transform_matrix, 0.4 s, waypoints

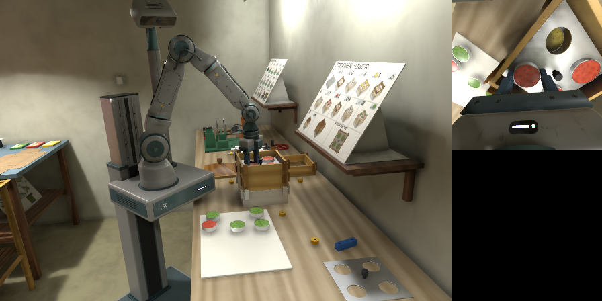R 318 292 166, 0 0 -100, -6 100 0, 54. Base. Camera 1078 -683 615, -65 70 -29, 74 67 -6
matrix: -0.998 -0.055 -0.003 0.318 -0.055 0.998 0.002 0.292 0.003 0.002 -1.000 0.166; gripper: 0.054
base: 0.000 0.000 0.000

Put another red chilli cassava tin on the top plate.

matrix: -0.998 -0.056 -0.001 0.318 -0.056 0.998 0.003 0.293 0.001 0.003 -1.000 0.161; gripper: 0.045
